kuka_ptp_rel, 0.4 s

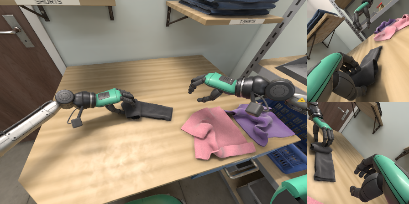R joints 129 107 -124 133 -83 29 160, 456 -262 923, 35 26 -90, 72 54 44, 30, tips 15 24 124, 21 70 125, 4 69 125, -13 71 122, -28 72 109. L joints 52 42 -52 97 112 -45 -62, 512 9 829, 9 -53 -84, -15 83 -53, 39, tips 15 -20 125, 21 -74 126, 4 -74 125, -13 -74 122, -28 -76 109. Torso joints 187. Base. Head -12 36. Camera 170 -18 1232, 66 -17 -73, -20 -98 4

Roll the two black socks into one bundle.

R: GRIP(30.7)
L: PTP_REL {A1 -0.39, A2 -0.04, A3 0.04, A4 -0.09, A5 0.02, A6 0.09, A7 -0.41}
L: GRIP(10.2)
L: SET_thumb({thumb_x 1.0, thumb_y -19.3, thumb_z -3.9})
L: SET_index({index_x 0.0, index_y 8.6, index_z -2.1})
L: SET_middle({middle_x 0.0, middle_y 4.1, middle_z -0.9})
L: SET_ring({ring_x 0.0, ring_y 4.9, ring_z 0.0})
L: SET_little({little_x -0.8, little_y 5.1, little_z 0.0})
